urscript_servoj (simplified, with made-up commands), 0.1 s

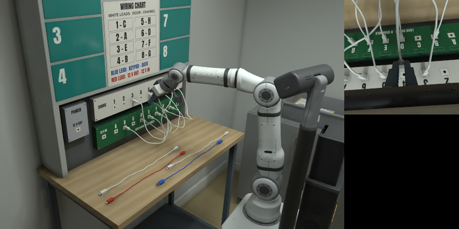R joints -10 2 91 -14 47 21, 625 63 231, 67 -6 -74, 8 100 -1, 11. Torso joints 289. Base. Camera -236 1134 774, 52 -75 -41, -81 -58 2
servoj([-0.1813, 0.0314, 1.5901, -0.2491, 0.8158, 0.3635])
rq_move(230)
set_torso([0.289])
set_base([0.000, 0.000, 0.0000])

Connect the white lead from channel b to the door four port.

servoj([-0.1705, 0.0832, 1.5289, -0.2343, 0.8148, 0.3420])
rq_move(255)
set_base([0.000, 0.000, -0.0002])
